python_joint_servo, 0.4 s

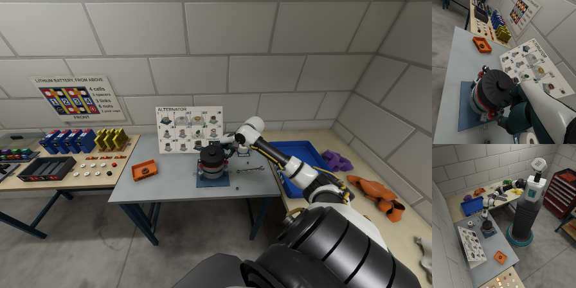R joints 5 55 106 59 -68 -4, 460 -425 184, -1 -1 -100, 95 30 -1, 7, tips 14 31 124, 16 62 125, 7 43 70, -10 40 61, -22 40 55. Torso joints 443. Base. Head -37 41. Camera 58 -57 733, 60 -45 -66, -60 -80 0
arm.servo_j([0.084, 0.957, 1.856, 1.034, -1.180, -0.075])
arm.gripper.move(0.007)
arm.move_thumb(0.014, 0.031, 0.124)
arm.move_index(0.016, 0.062, 0.125)
arm.move_middle(0.007, 0.043, 0.070)
arm.move_ring(-0.010, 0.040, 0.061)
arm.move_little(-0.022, 0.040, 0.055)
torso.move(0.443)
base.move(0.000, 0.000, 0.000)
head.move(-0.647, 0.722)

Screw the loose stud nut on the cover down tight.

arm.servo_j([0.387, 0.856, 1.526, 1.388, -1.574, -0.953])
arm.gripper.move(0.004)
arm.move_thumb(0.015, 0.034, 0.125)
arm.move_index(0.016, 0.060, 0.126)
arm.move_middle(0.007, 0.043, 0.074)
arm.move_ring(-0.009, 0.040, 0.066)
arm.move_little(-0.021, 0.039, 0.060)
